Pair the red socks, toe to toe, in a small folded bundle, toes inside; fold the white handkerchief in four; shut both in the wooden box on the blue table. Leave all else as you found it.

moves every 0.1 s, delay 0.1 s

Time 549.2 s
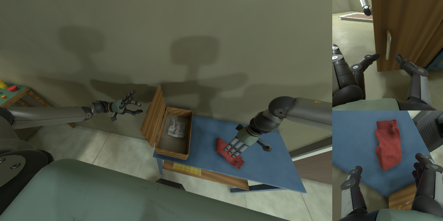C552 R598651311500600500424500435124t500428645i523570647m500570647r477570647e639544260 L463623351600500496500600500034t500527645i523397629m500475646r477398629e371568293

hold
R497514502500497500500
R495529505500494500500e495521514
R495534506500494500500e494525515
R495530505500495500500
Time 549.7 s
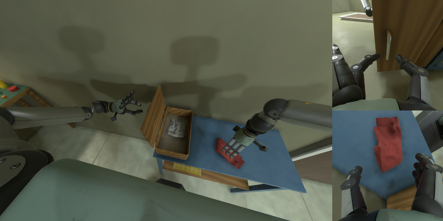C552 R597659313500600499428500431124t500428645i523570647m500570647r477570647e637550265 L463623351600500496500600500034t500527645i523397629m500475646r477398629e371568293

R497526502501496500500
R498525500
R499522500501499500500
R500520500
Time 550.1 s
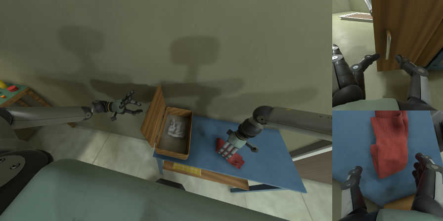C552 R596670314500600500431500428124t500428645i523570647m500570647r477570647e635556269 L463623351600500496500600500034t500527645i523397629m500475646r477398629e371567292

R501520500
R500518499
R500511498
hold
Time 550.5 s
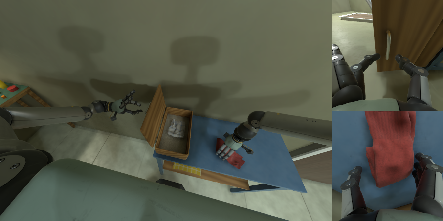C552 R595679314500600500431500427124t500428645i523570647m500570647r477570647e634560270 L463623351600500496500600500034t500527645i523397629m500475646r477398629e371567292

hold
Rt500502500i500499500m500499500r500498500
Rt500505500i500495500m500495500r500495500
Rt500508500i500492500m500492500r500492500
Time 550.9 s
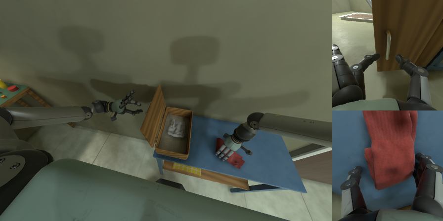C552 R596679314500600500431500427120t500430645i523568647m500568647r477567647e634560270 L463623351600499496500600500034t500527645i523397629m500475646r477398629e371567293

Rt500510500i500490500m500490500r500490500
Rt500509500i500490500m500490500r500489500
Rt500507500i500489500m500489500r500489500
Rt500506500i500489500m500489500r500489500
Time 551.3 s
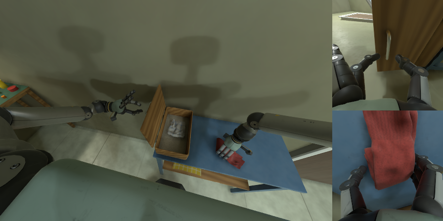C552 R596679314500600500431500427097t500441646i523556647m500556647r477555647e634560270 L463623351600499496500600500034t500527645i523397629m500475646r477398629e371567292

Rt500506499i500489500m500489500r500489500
Rt500507499i500496500m500496500r500495500
Rt500508499i500496500m500496500r500495500
Rt500509500i500497500m500497500
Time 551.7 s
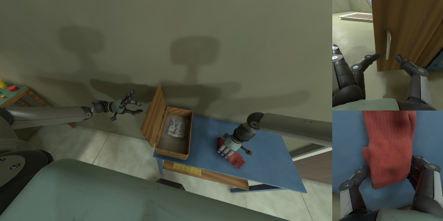C552 R596679314500600500431500427082t500448645i523547647m500547647r477546647e634560270 L463623351600499496500600500034t500527645i523397629m500475646r477398629e371567292

Rt500502501r500496500
R500500499t500513500i500490499m500490499r500490499
Rt500523497i500484498m500485498r500484498
Rt500526496i500484498m500484498r500484498
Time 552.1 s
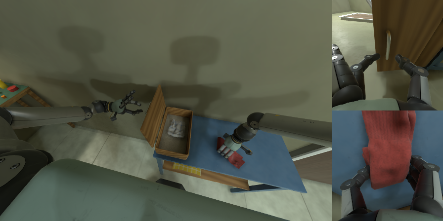C552 R595679314500600500431500427061t500459645i523538646m500538646r477537646e634560270 L463623351600499496500600500034t500527645i523397629m500475646r477398629e371567292

Rt500525494i500483498m500483498r500483498
R501498499t500521494i500483498m500483498r500483498
R501490499t500517495i500484498m500484498r500484498
R500480499t500513496i500486498m500486498r500486498
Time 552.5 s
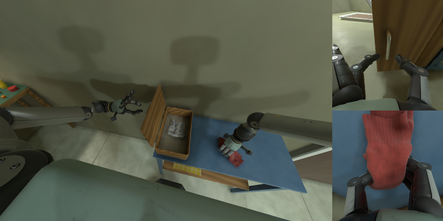C552 R596677314501600500431500427016t500484640i523518644m500519644r477517644e634559270 L463623351600499496500600500034t500527645i523397629m500475646r477398629e371567292

R498475499t500511497i500488498m500488498r500488498e502486498
R497474499t500510497i500490498m500489498r500490498e501484500
R495472500t500508498i500493499r500492499
R493470501t500507499i500495500m500491499r500494500
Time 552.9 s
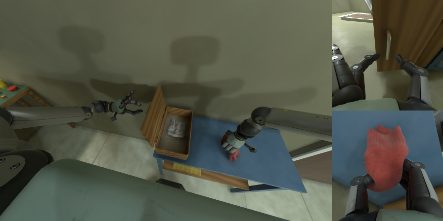C552 R594666314500600500431501427008t500487640i523509643m500513645r477509643e635552268 L463623351600499496500600500034t500527645i523397629m500475646r477398629e371567292

R491468501t500504500i500497501m500493499r500497500
R490468501t500502500i500498500m500495499r500498500
R489467502t500500501i500499501r500499501
R489467502t500499501i500500501m500497500r500500501
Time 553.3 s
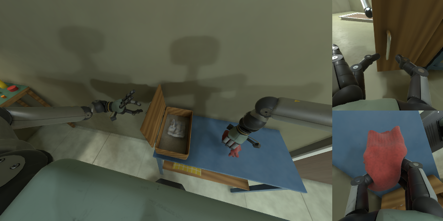C552 R590652315501600501431501427010t500485642i523509645m500513646r477509645e635546268 L463623351600499496501600500034t500527645i523397629m500475646r477398629e371567292

R488466502t500498501i500501501
R489469501t500498501e494481505
R493480501m500498500e496487504
R498493499t500499501r500500501
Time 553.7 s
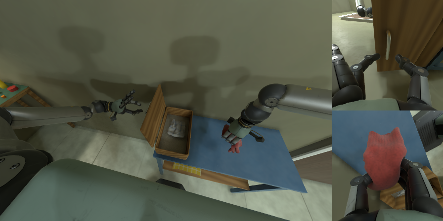C552 R586640316501600500431501427012t500482644i523510646m500512646r477509646e634540269 L463623351600499496501600500034t500527645i523397629m500475646r477398629e371567292

Rt500499501m500499500
hold
hold
hold
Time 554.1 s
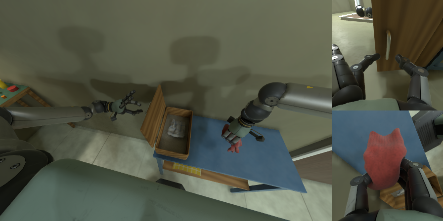C552 R586640316501600500431500427014t500480645i523510646m500512647r477510647e634540269 L463623351600499496500600500034t500527645i523397629m500475646r477398629e371568293

hold
hold
hold
R497499499500499501500
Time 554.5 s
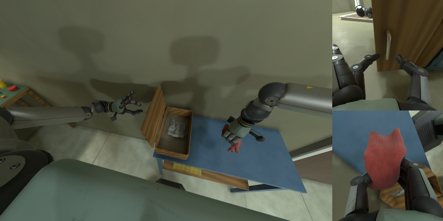C552 R586640316501600500431501427014t500480645i523510646m500512647r477510647e634540269 L463623351600499496501600500034t500527645i523397629m500475646r477398629e371567293

R481496500500495501500
R462492502500490500500
R452490503500487499500
R451490502500487500500e470490533
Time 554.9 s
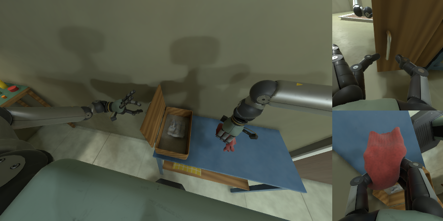C552 R572638317500600500441500419014t500480645i523510646m500512647r477509647e627538278 L463623351600500496500600500034t500527645i523397629m500475646r477398629e371568293

R452490502500487500500e468484531
R454491501500487500500e465480529
R456493501500488501500e463487527
R456496503500489501500
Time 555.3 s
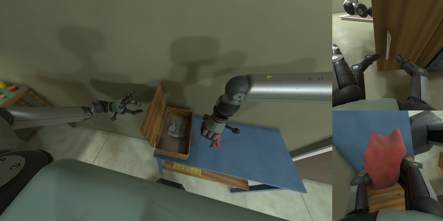C552 R552634318501600500458500409014t500480645i523510646m500512647r477509647e613531290 L463623351600499496501600500034t500527645i523397629m500475646r477398629e371567292

R456500504500491501500
R458504505500492500500
R458506506500492500500
R458507505500492500500
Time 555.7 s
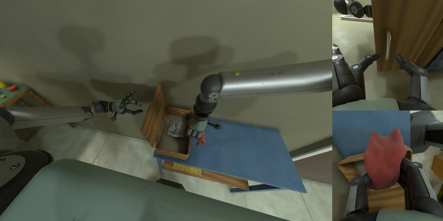C552 R533636321501600499470500405014t500480645i523510646m500512647r477509647e596533300 L463623351600499496501600500034t500527645i523397629m500475646r477398629e372567292

R459507505501493501500e461504516
R460508505501493501500
R464512505500494501500
R471516503500495500500
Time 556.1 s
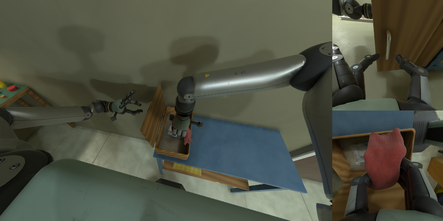C552 R516640323500600499480499402014t500480645i523510646m500512647r477509647e580536307 L463623351600499496501600500034t500527645i523397629m500475646r477398629e372567292

R481521502501496500500
R488526501
R494530500
R499532499
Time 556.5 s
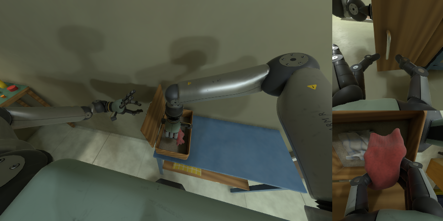C552 R509651324500600500483500401014t500480645i523510646m500512647r477509647e572543309 L464623351600499496501600500034t500527645i523397629m500475646r477398629e372567292

R502533498e498527503
R502530498
R503528498500499500500
R503526498
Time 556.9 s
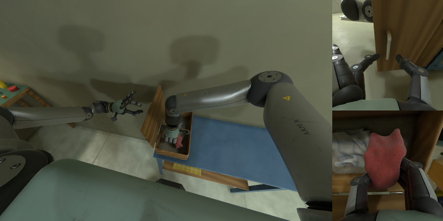C552 R510666324500600499484499401014t500480645i523510646m500512647r477509647e571555310 L464624351600499496501600500034t500527645i523397629m500475646r477398629e372568293

R504523498
R504520498
R504518498
R503515498i500500501
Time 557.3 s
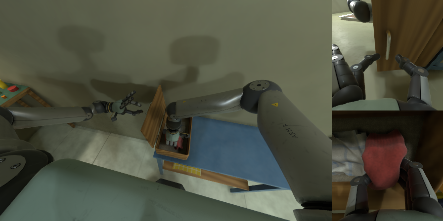C552 R511676323500600499484499401014t500480645i523510646m500512647r477509647e571561310 L464624351600499496501600500034t500527645i523397629m500475646r477398629e372568293

R502508498t500497500i500505501m500504500r500505500
R501502499t500491500i500515501m500514500r500515500
Rt500487500i500520500m500517500r500516500
Rt500488500i500519500m500517500r500517500
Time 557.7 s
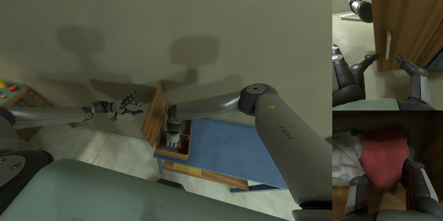C552 R511678323500600500484500401030t500474645i523522647m500522647r477520647e570563309 L464624351600499496501600500034t500527645i523397629m500475646r477398629e372568293

Rt500490500i500511500r500512500
Rt500492500
Ri500501500m500502500
hold
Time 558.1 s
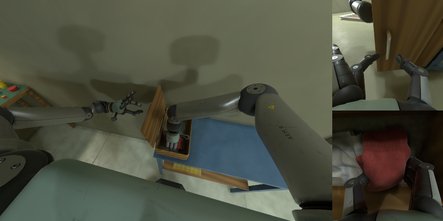C552 R511678323500600500484500401050t500464645i523532647m500532647r477532647e570563309 L464624351600499496501600500034t500527645i523397629m500475646r477398629e372568293

hold
Rt500501500
Rt500502500i500498500m500498500r500498500
Rt500506499i500496499m500497499r500496499
Rt500507499i500496499m500496499r500496499
Rt500502500i500501500m500501500r500501500
Rt500492501i500511501m500510501r500510501
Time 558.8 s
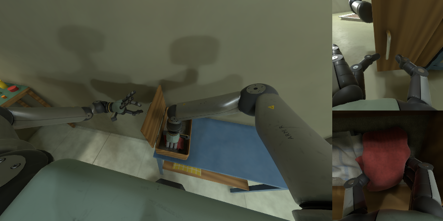C552 R511678323500600500484500401043t500468644i523529646m500529646r477529646e570563309 L464624351600499496501600500034t500527645i523397629m500475646r477398629e372568293

Rt500485501i500516501m500516501r500516501
Rt500486500i500514500r500514500
hold
Rt500493499
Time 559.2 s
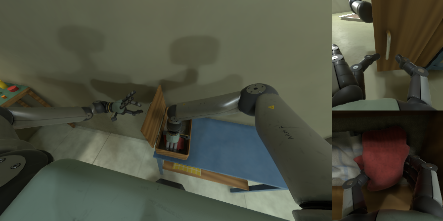C552 R511678323500600500484500401069t500457645i523543647m500543647r477543647e570563309 L464624351600499496501600500034t500527645i523397629m500475646r477398629e372568293

Rt500497500
Rt500498500i500501500m500501500
R501498500t500496501i500504500m500505500r500504500
R501496500t500492500i500508500m500508500r500508500
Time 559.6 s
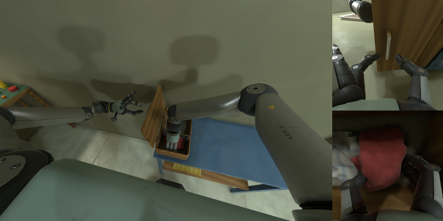C552 R511678323500600500484500401076t500452645i523546647m500546647r477546647e570563309 L464624351600499496501600500034t500527645i523397629m500475646r477398629e372568293

R501494501t500492500i500508500m500508500r500508500
R501494501
R501495501
R501495501
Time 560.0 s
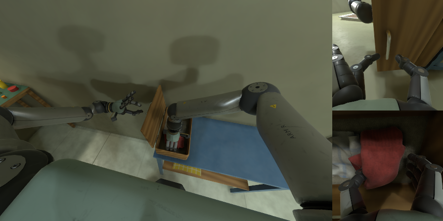C552 R511676324500600500484500401090t500445645i523553647m500553647r477553647e571561310 L464624351600499496501600500034t500527645i523397629m500475646r477398629e372568293

R501494501
R501492501
R501490501
R501487500
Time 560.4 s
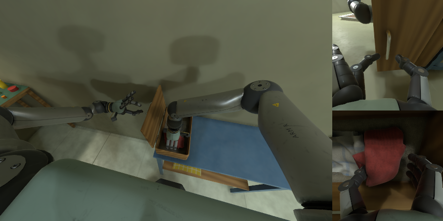C552 R512673325500600500484500401091t500445645i523554647m500554647r477554647e571559310 L464624351600499496501600500034t500527645i523397629m500475646r477398629e372568293

R501483500
R501479500
R502476501
R502474500e503481500 Le501501502
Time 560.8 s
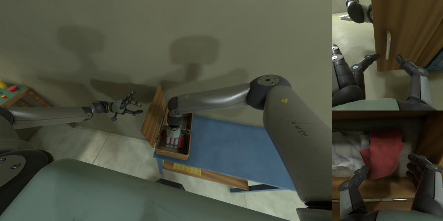C552 R512664326500600500484500401091t500445645i523554647m500554647r477554647e573554310 L464624351600499496501600500034t500527645i523397629m500475646r477398629e372568293

R503472500
R504469498
R507467497500501500500
R511468497500502500500
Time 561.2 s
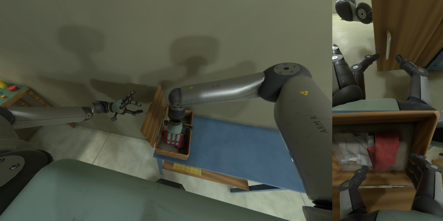C552 R514651326500600500484500401091t500445645i523554647m500554647r477554647e577545309 L464624351600499496501600500034t500527645i523397629m500475646r477398629e372568293

R520471496500504500500
R529477494500506500500
R540483493500508500500
R548487491500510500500e541490482
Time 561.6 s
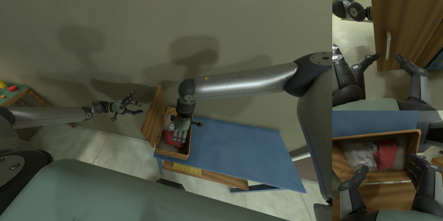C552 R526641324500600500475500403091t500445645i523554647m500554647r477554647e590538304 L464624351600499496501600500034t500527645i523397629m500475646r477398629e372568293

R553490490500511500500e543491478
R553490490500511500500e543494475
R553490490499511500500e543495472
R554491490499511500500e543495468
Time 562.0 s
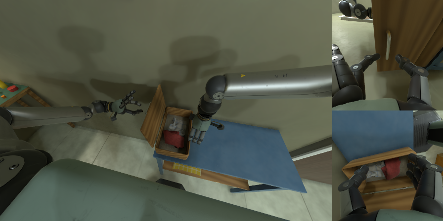C552 R548636321500600500459500409091t500445645i523554647m500554647r477554647e610534293 L463623351600499496501600500034t500527645i523397629m500475646r477398629e372567293

R554490490500511500500
R550491490500511500500
R531495494500507500500
R511498497
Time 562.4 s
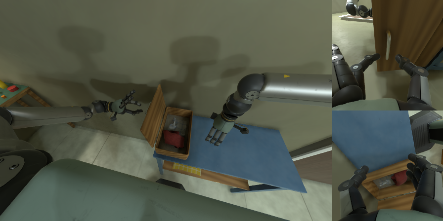C552 R567633318499600500447500415091t500445645i523554647m500554647r477554647e624533280 L463623351600500496500600500034t500527645i523397629m500475646r477398629e371567293

hold
hold
hold
hold
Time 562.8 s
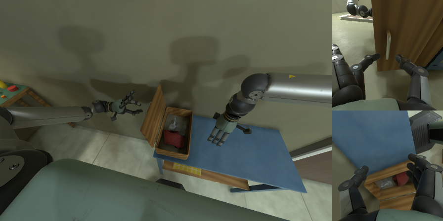C552 R567633318500600500447500415091t500445645i523554647m500554647r477554647e625533279 L463623351600499496501600500034t500527645i523397629m500475646r477398629e372567293

hold
R502500499
hold
hold
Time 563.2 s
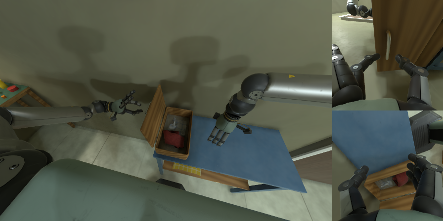C552 R568633318500600500447500415091t500445645i523554647m500554647r477554647e625533280 L463623351600499496501600500034t500527645i523397629m500475646r477398629e371567293

hold
R515497490 L506499499
R531494483 L511499498
R538492480e523498466 L514499497
R537493480 L514499497500500499500
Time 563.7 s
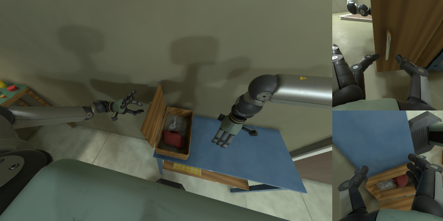C552 R576631314500600500447500415091t500445645i523554647m500554647r477554647e632533269 L466623351600499496501600500034t500527645i523397629m500475646r477398629e372568294

R535493481 L512500499
R533494482 L511500500
R527495485 L513499499
R520496489 L514499498
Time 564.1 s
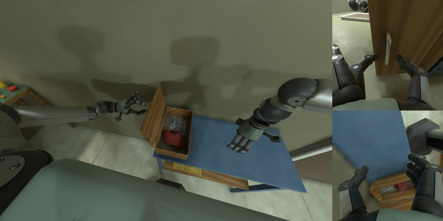C552 R590629306499600500447500415091t500445645i523554647m500554647r477554647e640535255 L471623351600498496502600500034t500527645i523397629m500475646r477398629e374569296

R513497493 L515500498
R507498496 L514499498500500499500
L508499499
hold
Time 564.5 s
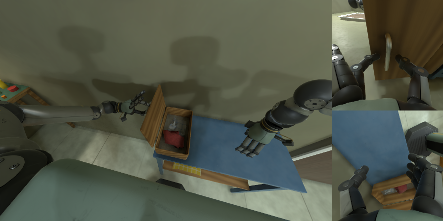C552 R595628304500600500447500415091t500445645i523554647m500554647r477554647e641536251 L477623351600498496502600499034t500527645i523397629m500475646r477398629e375570298

L500499499
Lt500499500m500501500
Lt500496500m500504500
hold
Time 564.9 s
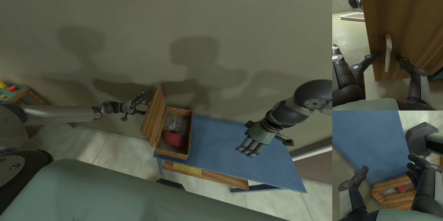C552 R595628304500600500447500415091t500445645i523554647m500554647r477554647e642536251 L477623351600497496502600499034t500527645i523397629m500475646r477398629e375570298

Lt500496500m500504500
Lt500496500m500504500
Lt500496500m500504500
Lt500496500m500504500
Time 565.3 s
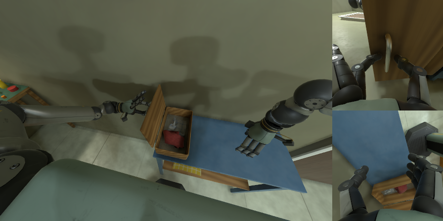C552 R595628304500600500447500415091t500445645i523554647m500554647r477554647e641536251 L477623351600498496502600499024t500522645i523397629m500480646r477398629e375570298

Lt500496500m500504500
Lt500496500m500504500
Lt500496500m500504500
Lt500496500m500504500
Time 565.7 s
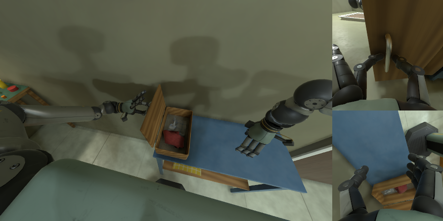C552 R595628304500600500447500415091t500445645i523554647m500554647r477554647e641536251 L477623351600498496502600499015t500518645i523397629m500485646r477398629e375570298

Lt500496500m500504500
Lt500496500m500504500
Lt500500501m500501500
Lt500495498i500501501m500509496r500502502
